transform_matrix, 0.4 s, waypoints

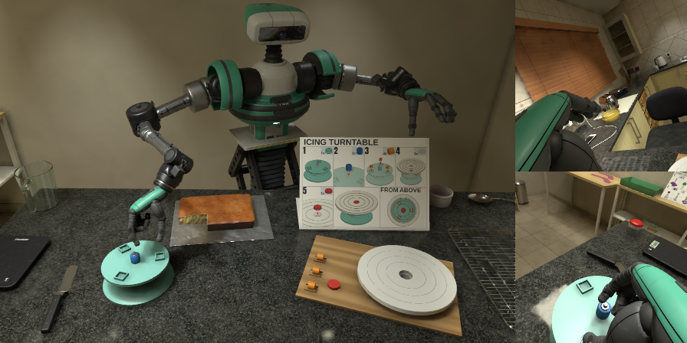R 487 -586 137, 44 -8 -90, -7 -100 6, 26, tips 15 18 124, 15 75 125, 7 43 74, -10 41 66, -21 39 59. L 599 199 368, 63 -24 -74, -78 -8 -63, 96, tips 15 12 123, 21 -106 124, 4 -106 125, -13 -107 122, -28 -104 102. Base. Camera 1363 -652 787, -81 35 -48, 40 92 0
right matrix: 0.897 -0.070 0.437 0.487 -0.039 -0.996 -0.081 -0.586 0.441 0.055 -0.896 0.137; gripper: 0.026; thumb: 0.015 0.018 0.124; index: 0.015 0.075 0.125; middle: 0.007 0.043 0.074; ring: -0.010 0.041 0.066; little: -0.021 0.039 0.059
left matrix: -0.090 -0.775 0.625 0.599 -0.969 -0.077 -0.236 0.199 0.231 -0.627 -0.744 0.368; gripper: 0.096; thumb: 0.015 0.012 0.123; index: 0.021 -0.106 0.124; middle: 0.004 -0.106 0.125; ring: -0.013 -0.107 0.122; little: -0.028 -0.104 0.102
base: 0.000 0.000 0.000

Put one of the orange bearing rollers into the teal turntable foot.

right matrix: 0.874 0.411 0.258 0.513 0.422 -0.906 0.013 -0.498 0.240 0.098 -0.966 0.132; middle: 0.007 0.044 0.074; little: -0.022 0.039 0.059
left matrix: -0.090 -0.775 0.625 0.599 -0.969 -0.077 -0.236 0.199 0.231 -0.627 -0.744 0.367
